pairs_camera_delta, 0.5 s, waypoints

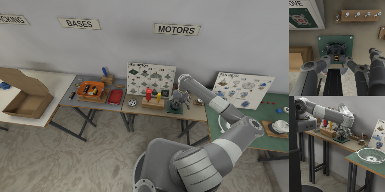R 276 59 963, 3 56 83, 98 15 -13, 10, tips 0 -19 176, 30 104 172, 0 15 178, -30 100 174. Base. Camera 909, 0 -56 -83

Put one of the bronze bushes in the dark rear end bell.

position x=-2 y=+8 z=+16 grip=-10 thumb thumb_x=+0 thumb_y=+5 thumb_z=-2 index index_x=+0 index_y=+0 index_z=+0 middle middle_x=+0 middle_y=-7 middle_z=-2 ring ring_x=+0 ring_y=+0 ring_z=+0
